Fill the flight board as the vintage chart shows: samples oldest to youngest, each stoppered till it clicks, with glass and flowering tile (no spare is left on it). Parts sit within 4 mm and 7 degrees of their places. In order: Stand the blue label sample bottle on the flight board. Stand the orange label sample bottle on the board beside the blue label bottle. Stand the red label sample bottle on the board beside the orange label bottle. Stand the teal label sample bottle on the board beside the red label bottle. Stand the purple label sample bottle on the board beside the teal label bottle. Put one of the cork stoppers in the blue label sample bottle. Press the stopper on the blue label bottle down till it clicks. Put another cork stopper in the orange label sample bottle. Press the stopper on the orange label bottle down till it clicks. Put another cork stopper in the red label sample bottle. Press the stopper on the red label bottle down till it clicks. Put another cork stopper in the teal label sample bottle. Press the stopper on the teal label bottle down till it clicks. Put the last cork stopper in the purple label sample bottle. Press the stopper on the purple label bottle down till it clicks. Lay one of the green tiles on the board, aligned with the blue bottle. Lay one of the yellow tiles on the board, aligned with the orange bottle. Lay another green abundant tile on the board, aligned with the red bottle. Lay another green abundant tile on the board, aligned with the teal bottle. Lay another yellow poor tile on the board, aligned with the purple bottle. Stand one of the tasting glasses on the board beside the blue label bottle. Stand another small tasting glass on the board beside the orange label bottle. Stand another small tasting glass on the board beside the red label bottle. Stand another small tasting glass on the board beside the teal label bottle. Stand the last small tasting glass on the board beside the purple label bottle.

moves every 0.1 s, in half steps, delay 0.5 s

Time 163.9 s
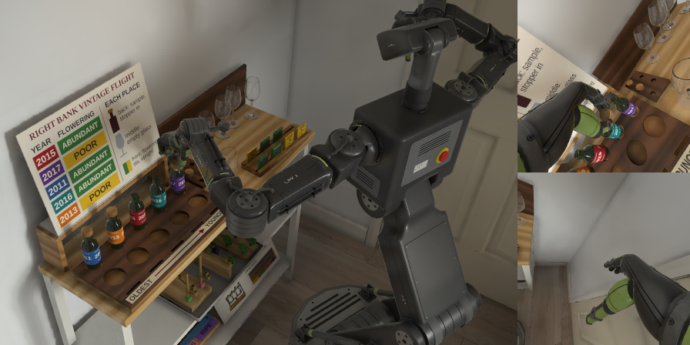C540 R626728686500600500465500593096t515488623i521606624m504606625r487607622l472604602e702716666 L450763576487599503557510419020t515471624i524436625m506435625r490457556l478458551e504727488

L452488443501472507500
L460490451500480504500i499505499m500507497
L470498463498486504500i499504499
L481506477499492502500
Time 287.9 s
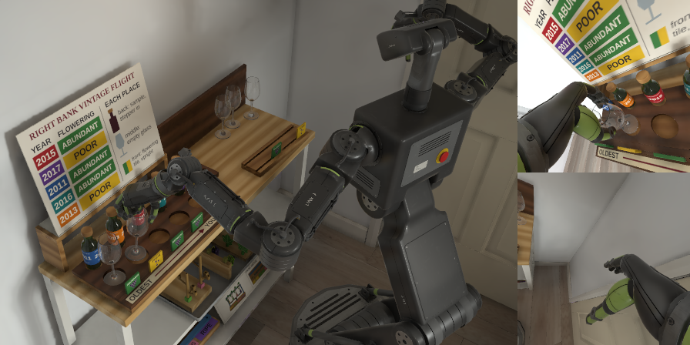C540 R626728686500600500465500593096t515488623i521606624m504606625r487607622l472604602e702717666 L433766525484599497598516486047t515486625i524425625m506424625r490457556l478458551e522737474

L506504500
L510502502
L512500503
L507500503
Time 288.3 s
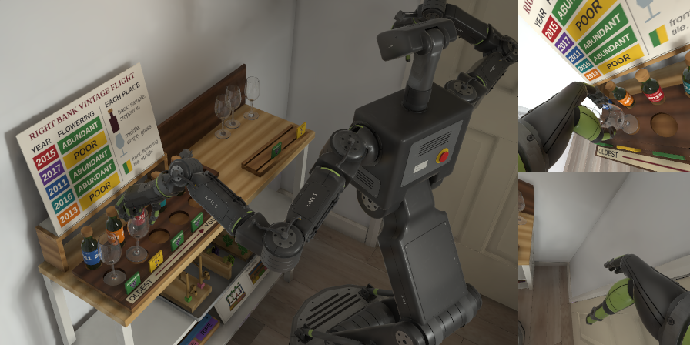C540 R626728686500600500465500593096t515488623i521606624m504606625r487607622l472604602e702717666 L434767525483598497598517486047t515486625i524425625m506424625r490457556l478458551e523738473

L504502502499500497500
L496504500500500494500
L492504499501500492500
L490502498501500492500
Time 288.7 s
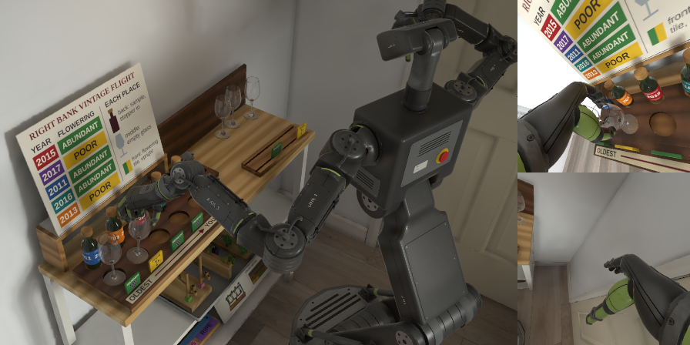C540 R626728686500600500465500594096t515488623i521606624m504606625r487607622l472604602e702717666 L435768525483598497598517486047t515486625i524425625m506424625r490457556l478458551e524738473

L490500498501500492500
L489500500501500492500
L490500498501500492500
L490500498500500494500
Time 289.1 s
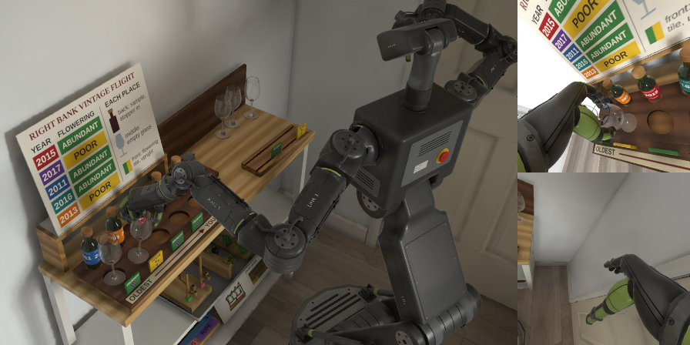C540 R626728686500600500465500594096t515488623i521606624m504606625r487607622l472604602e702717666 L435769525485599498598514486047t515486625i524425625m506424625r490457556l478458551e523737473

L490500498500500494500
L490502498503500493500
L489500500502500494500
hold
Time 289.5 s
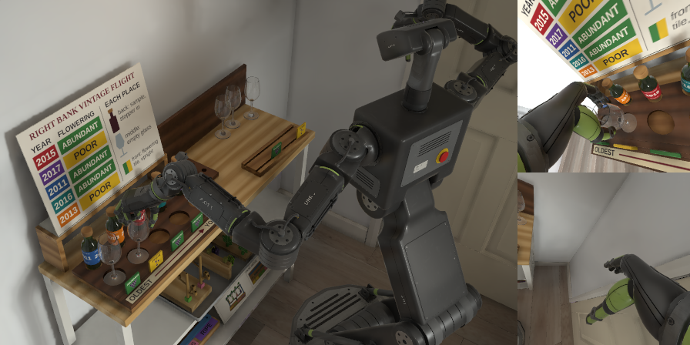C540 R626728686500600500465500593096t515488623i521606624m504606625r487607622l472604602e702717666 L432770524491600499599509486047t515486625i524425625m506424625r490457556l478458551e520736475

L500498500
hold
hold
hold
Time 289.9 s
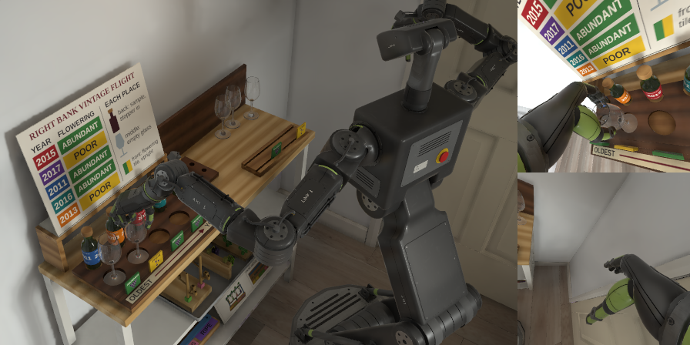C540 R626728686500600500465500593096t515488623i521606624m504606625r487607622l472604602e702717666 L430771524496600500599504486047t515486625i524425625m506424625r490457556l478458551e517735476

hold
L501500503
hold
hold
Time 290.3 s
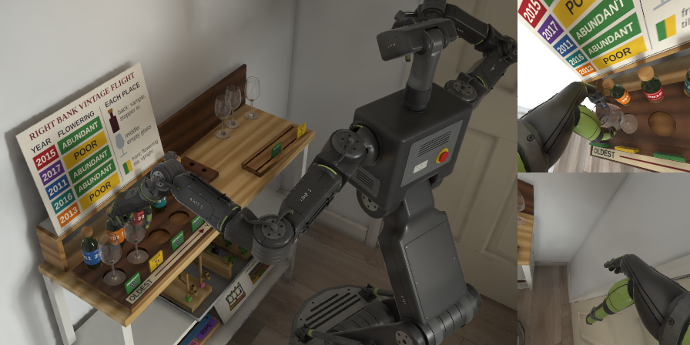C540 R626728686500600500465500594096t515488623i521606624m504606625r487607622l472604602e702717666 L429771524497600500599503486047t515486625i524425625m506424625r490457556l478458551e517735477

hold
L500498500501500498500t500492499i500503500m500504499
Lt500499500i500501500m500501500
Lt500502500i500498500m500498500
L501494503t500504500i500496500m500496500
L503480503t500507500i500492500m500491500r500501501l500501501e496508505
L503462503t500504500i500493500r500501502
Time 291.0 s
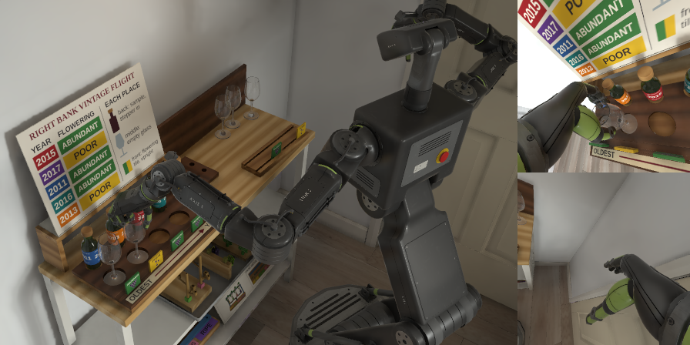C540 R626728686500600500465500594096t515488623i521606624m504606625r487607622l472604602e702717666 L429771524497600501599503486047t515486625i524424625m506424625r490457556l478458551e517735477

L507450505t500501500m500496500r500502506l501502505
L514446513t500502500i500495500m500496500r500501504l501501504
L525452532498504499500r500503504l501501506
L538462553498506499500r500501505
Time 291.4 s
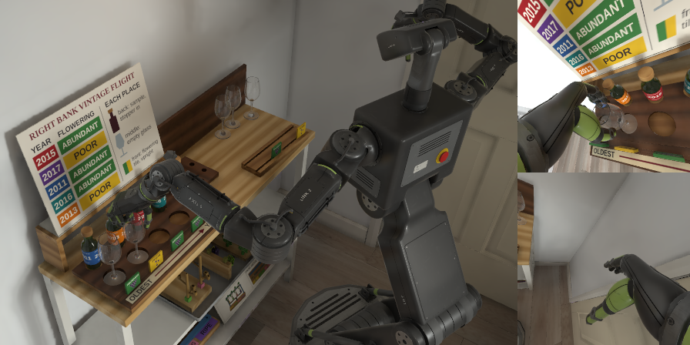C540 R626728686500600500465500593096t515488623i521606624m504606625r487607622l472604602e702716666 L429769524498600501599502486056t515491625i524420625m506419625r490457556l478458551e517735477

L548470572500510500500l501501503
L552472587500512500500r500499503l500500502e481494514
L554476594500514500500l500500501e474494520
L551480595500516500500
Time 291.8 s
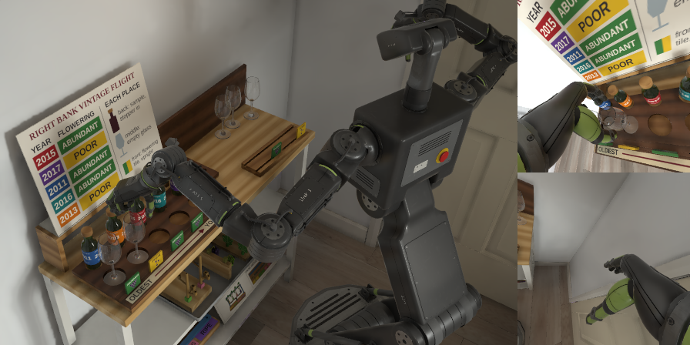C540 R626728686500600500465500593096t515488623i521606624m504606625r487607622l472604602e702716666 L432759527497600501599503485066t515494625i524413625m506413626r490459561l478460556e515734478

L551484600501518498500
L549484599501520498500
L549486599501522498500
L549488599500522500500
